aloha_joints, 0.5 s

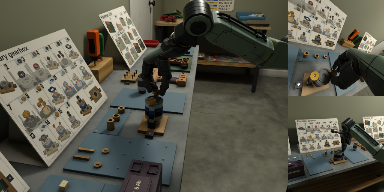R joints -1 5 111 -33 -96 54, 552 -94 105, 0 0 -100, 47 -89 0, 22, tips 18 36 148, 30 78 149, 8 77 149, -13 52 68. Torso joints 766. Camera 753 659 437, -19 -89 -42, -98 21 0
[-0.015, 0.090, 1.929, -0.571, -1.672, 0.940, 0.19, 0.018, 0.036, 0.148, 0.030, 0.078, 0.149, 0.008, 0.077, 0.149, -0.013, 0.052, 0.068, 0.766]

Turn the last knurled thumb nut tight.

[0.103, 0.015, 2.020, -0.310, -1.468, 0.471, 0.23, 0.019, 0.034, 0.148, 0.031, 0.078, 0.149, 0.008, 0.079, 0.150, -0.013, 0.048, 0.078, 0.766]
